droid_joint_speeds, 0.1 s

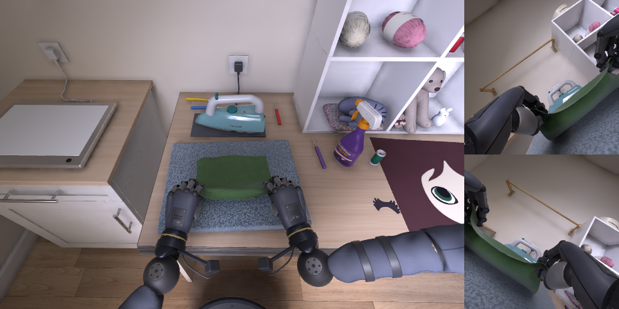R joints 49 47 -113 120 -63 -80 115, 451 -104 832, 79 22 -57, 55 15 82, 0, tips 16 48 121, 23 58 126, 4 53 124, -13 50 122, -27 52 109. L joints -24 13 -25 120 -87 -17 87, 443 91 831, 81 -15 -57, -56 10 -82, 0, tips 16 -50 120, 21 -57 126, 4 -53 124, -13 -51 122, -27 -53 110. Torso joints 660. Base. Head 0 50. Camera 127 -1 1367, 64 0 -77, 0 -100 0

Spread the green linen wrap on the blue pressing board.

[-0.33, -0.10, -0.10, -0.24, -0.45, -0.25, 0.19, 1.00, 0.000, 0.000, 0.000, 0.000, 0.000, 0.000, 0.000, 0.000, 0.000, 0.000, 0.000, 0.000, 0.000, 0.000, 0.000, 0.03, 0.51, -0.51, -0.29, -1.09, -0.77, 1.32, 1.00, 0.000, 0.000, 0.000, 0.000, 0.000, 0.000, 0.000, 0.000, 0.000, 0.000, 0.000, 0.000, 0.000, 0.000, 0.000, 0.001, 0.000, 0.000, 0.00, 0.00, 0.00]
